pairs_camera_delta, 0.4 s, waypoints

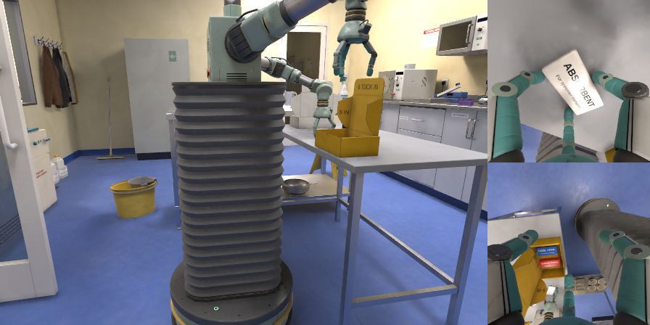R 344 -295 957, -3 97 25, -90 -13 41, 105, tips 0 -60 147, 52 30 147, -52 30 147. L 425 -156 1615, 1 97 25, 97 5 -25, 84, tips 0 49 147, 43 -25 146, -43 -25 147. Base. Camera 1071, -1 -97 -25

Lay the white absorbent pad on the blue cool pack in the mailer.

R: position x=+0 y=+0 z=+0 grip=+1 thumb thumb_x=+0 thumb_y=+0 thumb_z=+0 index index_x=+0 index_y=+0 index_z=+0 middle middle_x=+0 middle_y=+0 middle_z=+0 | L: position x=+0 y=+0 z=+0 grip=-14 thumb thumb_x=+0 thumb_y=-3 thumb_z=+0 index index_x=-10 index_y=+7 index_z=+0 middle middle_x=+8 middle_y=+4 middle_z=+0 | base forward=+0 left=+0 turn_left=+0.0
